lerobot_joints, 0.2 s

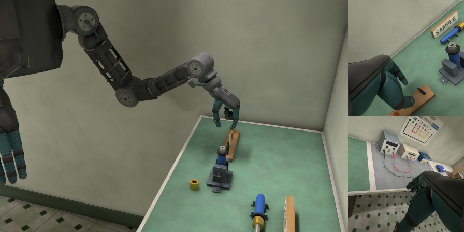R joints 83 33 -75 99 -127 85 -117, 605 -84 287, 0 0 -100, 100 0 0, 96, tips 15 -12 123, 21 106 124, 4 106 125, -13 107 122. L joints 4 25 31 107 16 -85 9, 470 575 121, 1 0 -100, -84 -55 0, 17, tips 15 -24 124, 15 -69 125, 6 -43 75, -10 -40 66. Torso joints 366. Base. Camera 1217 -104 633, -76 48 -43, 53 85 0
{"right_j1.pos": 82.8, "right_j2.pos": 32.7, "right_j3.pos": -74.6, "right_j4.pos": 99.1, "right_j5.pos": -127.5, "right_j6.pos": 85.4, "right_j7.pos": -117.2, "right_grip.pos": 100, "right_thumb_x.pos": 14.9, "right_thumb_y.pos": -12.0, "right_thumb_z.pos": 123.1, "right_index_x.pos": 21.1, "right_index_y.pos": 105.6, "right_index_z.pos": 124.2, "right_middle_x.pos": 3.9, "right_middle_y.pos": 106.3, "right_middle_z.pos": 125.3, "right_ring_x.pos": -12.5, "right_ring_y.pos": 106.7, "right_ring_z.pos": 121.6, "left_j1.pos": 4.5, "left_j2.pos": 25.0, "left_j3.pos": 31.0, "left_j4.pos": 106.6, "left_j5.pos": 16.3, "left_j6.pos": -85.4, "left_j7.pos": 9.1, "left_grip.pos": 18, "left_thumb_x.pos": 15.1, "left_thumb_y.pos": -23.8, "left_thumb_z.pos": 124.1, "left_index_x.pos": 14.9, "left_index_y.pos": -68.9, "left_index_z.pos": 125.0, "left_middle_x.pos": 6.3, "left_middle_y.pos": -43.5, "left_middle_z.pos": 74.7, "left_ring_x.pos": -9.8, "left_ring_y.pos": -39.8, "left_ring_z.pos": 66.5, "t1.pos": 366.3, "forward.pos": 0.0, "left.pos": 0.0, "turn_left.pos": 0.0}

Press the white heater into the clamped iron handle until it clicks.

{"right_j1.pos": 82.8, "right_j2.pos": 32.7, "right_j3.pos": -74.7, "right_j4.pos": 99.0, "right_j5.pos": -127.5, "right_j6.pos": 85.5, "right_j7.pos": -117.3, "right_grip.pos": 100, "right_thumb_x.pos": 14.9, "right_thumb_y.pos": -12.0, "right_thumb_z.pos": 123.1, "right_index_x.pos": 21.1, "right_index_y.pos": 105.6, "right_index_z.pos": 124.3, "right_middle_x.pos": 3.9, "right_middle_y.pos": 106.3, "right_middle_z.pos": 125.3, "right_ring_x.pos": -12.6, "right_ring_y.pos": 106.7, "right_ring_z.pos": 121.6, "left_j1.pos": 3.6, "left_j2.pos": 25.6, "left_j3.pos": 33.5, "left_j4.pos": 102.8, "left_j5.pos": 15.7, "left_j6.pos": -82.4, "left_j7.pos": 8.9, "left_grip.pos": 18, "left_thumb_x.pos": 15.2, "left_thumb_y.pos": -23.5, "left_thumb_z.pos": 124.1, "left_index_x.pos": 14.7, "left_index_y.pos": -68.9, "left_index_z.pos": 125.0, "left_middle_x.pos": 6.2, "left_middle_y.pos": -44.2, "left_middle_z.pos": 74.3, "left_ring_x.pos": -9.8, "left_ring_y.pos": -39.8, "left_ring_z.pos": 66.6, "t1.pos": 366.3, "forward.pos": 0.1, "left.pos": 0.0, "turn_left.pos": 0.0}
